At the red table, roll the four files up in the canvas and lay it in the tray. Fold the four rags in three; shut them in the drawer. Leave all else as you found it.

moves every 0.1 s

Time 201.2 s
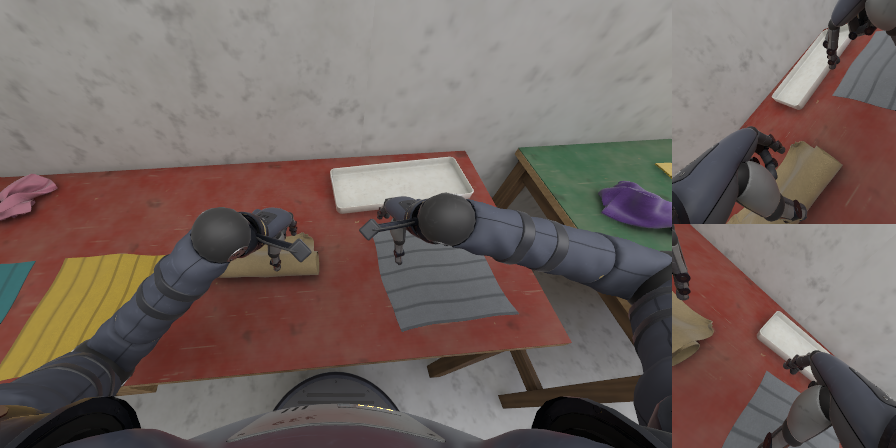C555 R529624329500600500483500599096t515488623i523606624m506606625r490540566l479539560e611586284 L472624322500600500474500404061t515500626i519404627m505444609r490460566l479461560e406619264 E500554

Li505491497m502456516
Lm501474502
Lm500489500
Lm500493500
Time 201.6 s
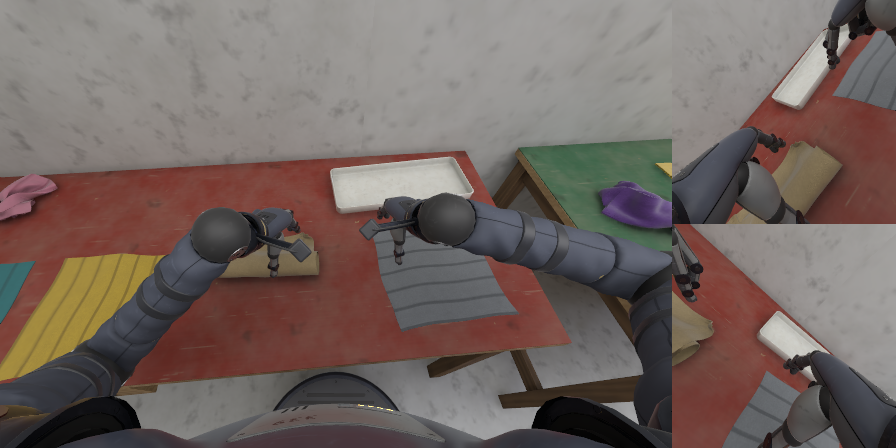C555 R529624329500600500483500599096t515488623i523606624m506606625r490540566l479539560e611586284 L472624322500600500474500404096t515512623i523399626m506397625r490460566l479461560e406619264 E500554

hold
R499501500 L499501500
R495501499 L496501500500499500500
R490501499500501500500 L491501500500498500500
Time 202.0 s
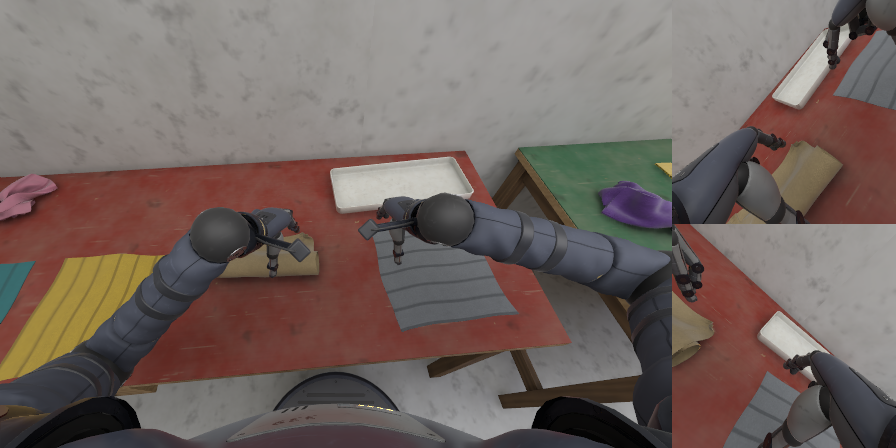C555 R528624329500600500483500599096t515488623i523606624m506606625r490540566l479539560e610587285 L471624322500600500474500403096t515512623i523399626m506394625r490460566l479461560e406619264 E500554

R484502499500501501500 L485502500500497499500
R477502498500502501500 L480502501500496499500
R471502497500502501500 L475503501500495499500
R466502496500502502500 L470503501500495498500
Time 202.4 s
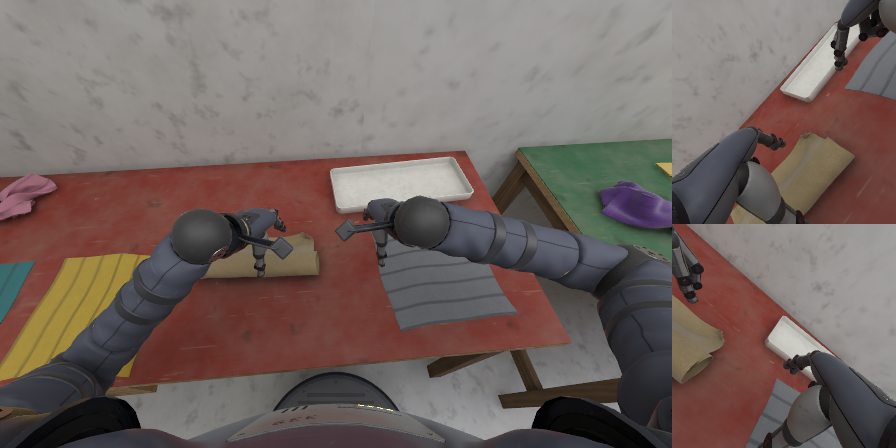C555 R519624329499600500486500599096t515488623i523606624m506606625r490540566l479539560e602591290 L463624322502600500480500402096t515512623i523399626m506394625r490460566l479461560e400617259 E500554

R461503496500503502500 L465503501500494498500
R458503495500503501500e458511519 L462503501500493499500
R457503495500503501500e457508518 L461503501500492499500
R457502496500503502500 L462503501499492498500
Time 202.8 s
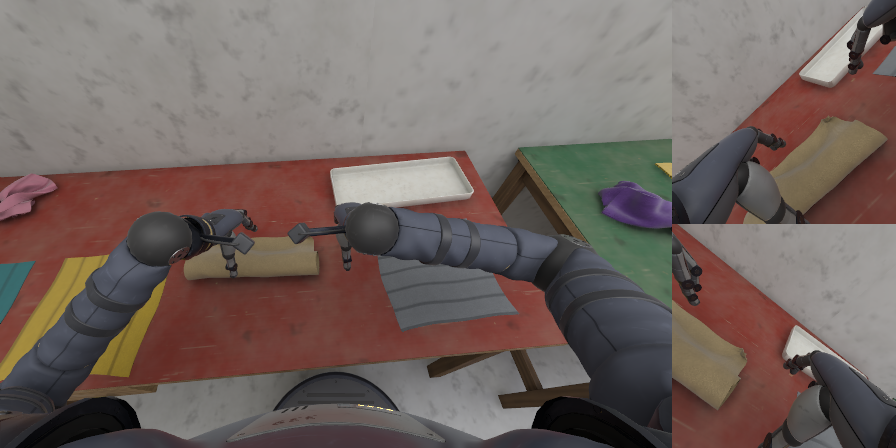C555 R501625327496600500490500600096t515488623i523606624m506606625r490540566l479539560e584596298 L447625323504600500490501400096t515512623i523399626m506394625r490460566l479461560e389612249 E500554

R458502496500503502500 L463503501499493498500
R462504496500503502500 L466503501500494499500
R467506497500502502500 L471505500500494499500
R473508498500502501500 L477508500500495499500
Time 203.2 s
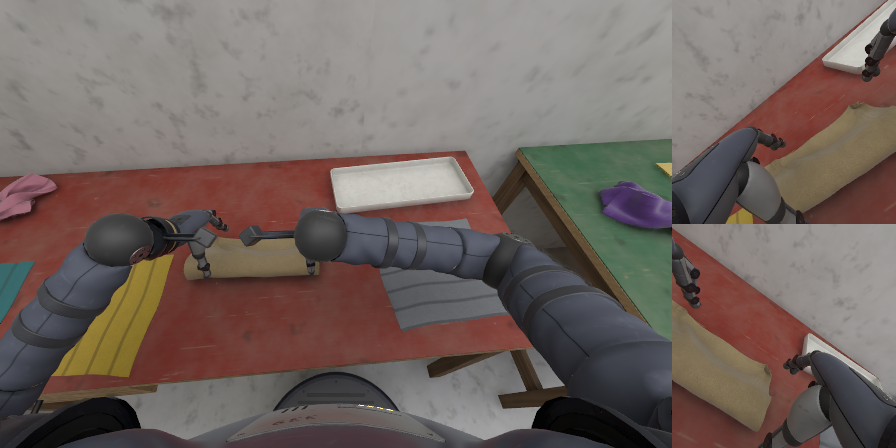C555 R484627325494600500494500600096t515488623i523606624m506606625r490540566l479539560e567600301 L432627323507600500500500400096t515512623i523399626m506394625r490460566l479461560e382607239 E500554

R479511498e481502501 L484512501500497500500
R484514499500501501500 L488515501
R488517500 L492517501500499500500
R490517499 L494517501500499500500
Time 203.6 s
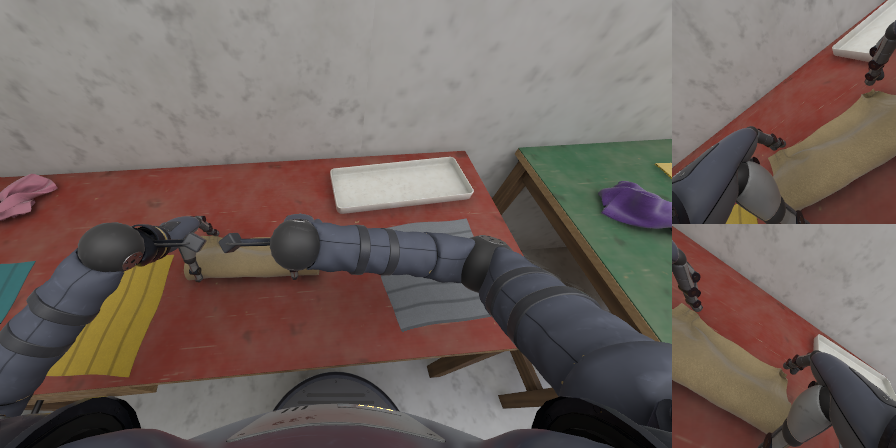C555 R476632325493600500496500600096t515488623i523606624m506606625r490540566l479539560e560602300 L426632324507600500503500400096t515512623i523399626m506394625r490460566l479461560e381606234 E500554

R493513500 L497514500
R495509500 L498509500
R498506500 L499505500
hold
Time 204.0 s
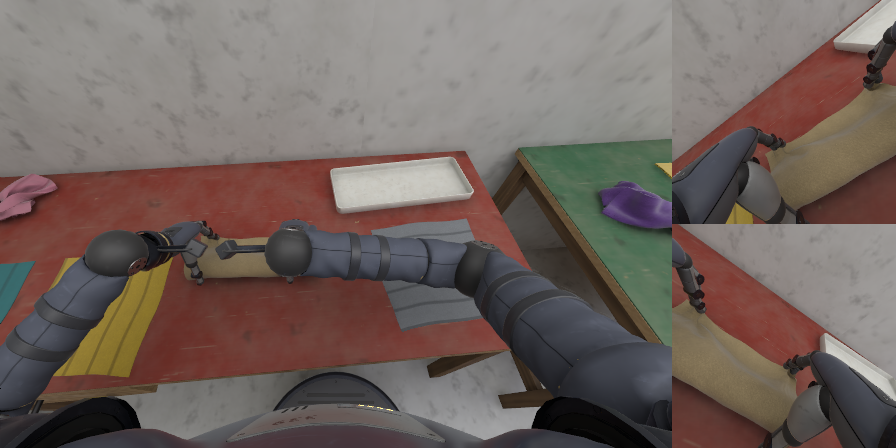C555 R474636325493600500496500600096t515488623i523606624m506606625r490540566l479539560e558603299 L425637324507600500503500400096t515512623i523399626m506394625r490460566l479461560e382606232 E500554

hold
hold
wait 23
R500504500 L500504500
R500508500 L500509500
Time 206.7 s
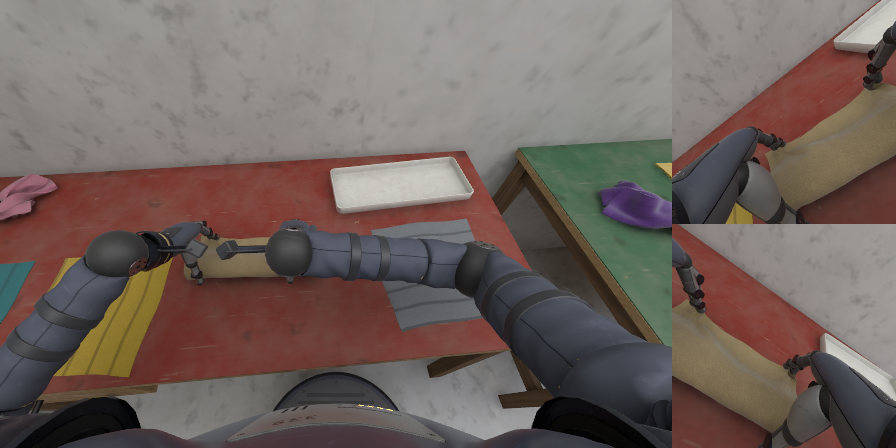C555 R474637325493600500496500600096t515488623i523606624m506606625r490540566l479539560e558604299 L425637324507600500503500400096t515512623i523398626m506394625r490460566l479461560e382606232 E500554

R500512501 L500513501
R500515501 L500515501
R501516501 L500515501
R501516501 L500515501
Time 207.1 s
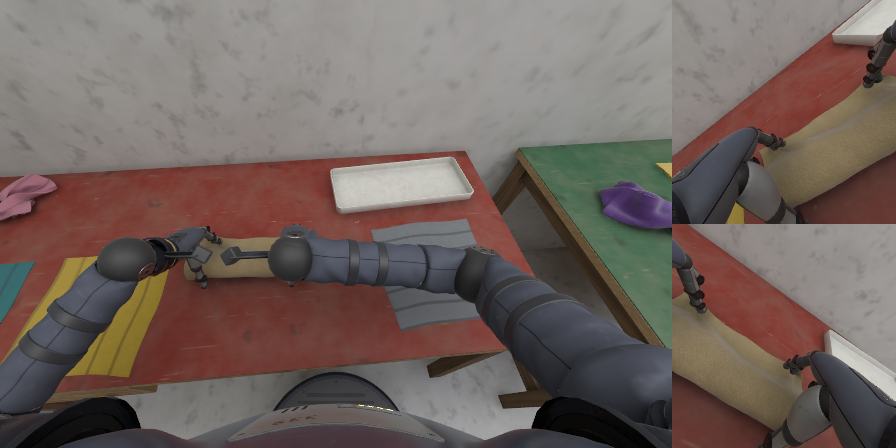C555 R474643325493600500496500600096t515488623i523606624m506606625r490540566l479539560e559605297 L425643324507600500503500400096t515512623i524398626m506394625r490460566l479461560e384608230 E500554

R500513501 L500513501
R500510501e500500500 L501510500
R500506500 L500506500
L500503500
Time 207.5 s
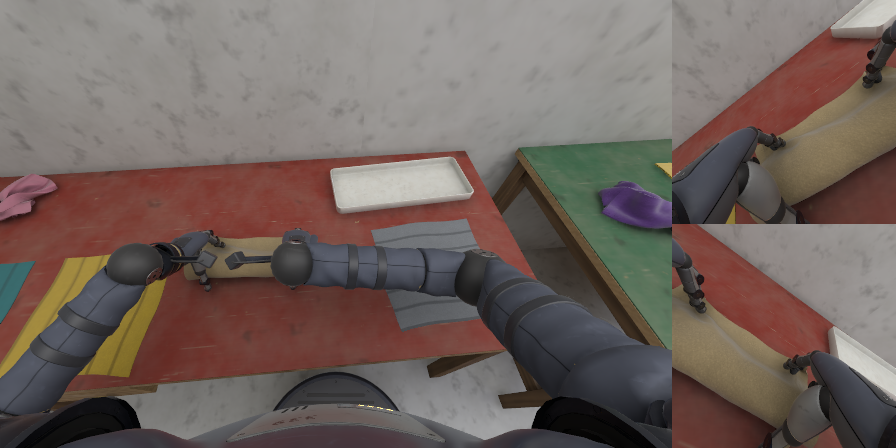C555 R474647325493600500496500600096t515488623i523606624m506606625r490540566l479539560e559606296 L425647325507600500503500400096t515512623i524398625m506394625r490460566l479461560e385609229 E500554

hold
hold
Rt500503501i500494501m500497500 Lt500492502i500501500m500503500
Rt500504501i500491501m500495500 Lt500490502i500503500m500505500
Rm500495500 Lt500491501i500502500
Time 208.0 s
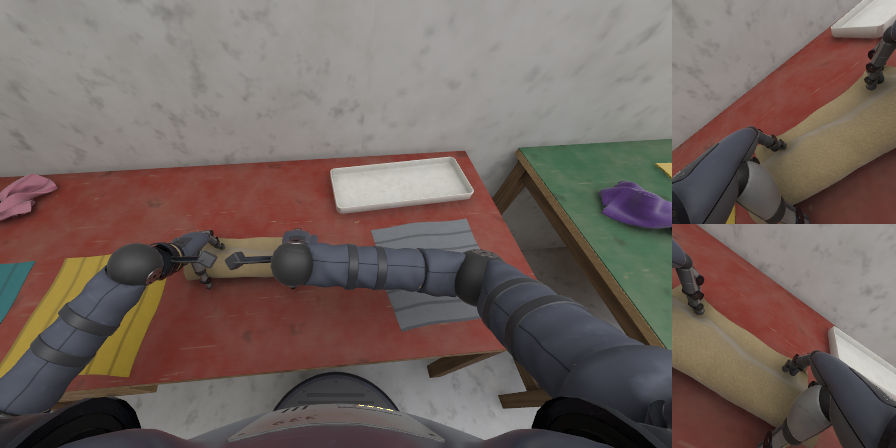C555 R474647325493600500496500600094t515491624i523598625m506602625r490540566l479539560e559606296 L425647325507600500503500400089t515505625i523403627m506397625r490460566l479461560e385609229 E500554

Rt500506501i500494500m500495500 Lt500495500i500499499m500505500
Rt500506500i500495500m500495500 Lt500497500i501496498m500505500
Ri500495500m500495500 Lt500496500i501496498m500505500
Rt500504500i500495500m500495500 Lt500495500i501491498m500505500
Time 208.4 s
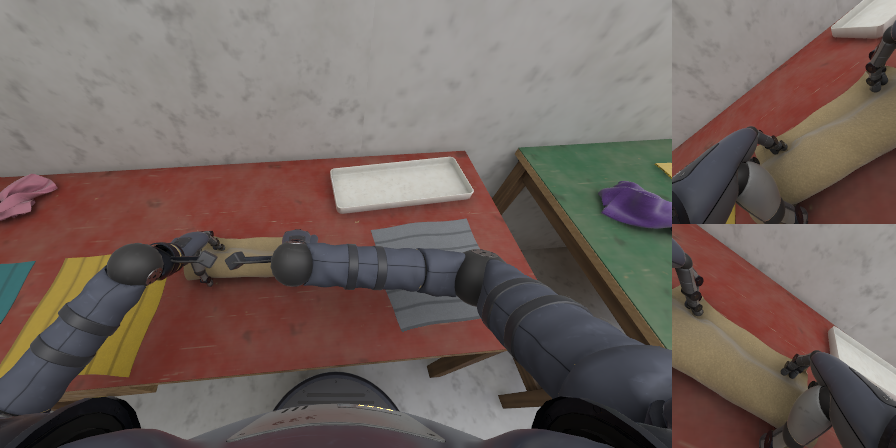C555 R474647325493600500496500600081t515498624i523592625m506596625r490540566l479539560e559606296 L425647325507600500503500400081t515499625i524405627m506403625r490460566l479461560e385609229 E500554

Rt500505500i500495500m500495500 Lm500505500
Rt500505500i500495500m500495500 Lt500496500m500505500
Rt500504500i500495500m500495500 Lt500496500m500505500
Rt500504500i500495500m500495500 Lt500496500m500505500
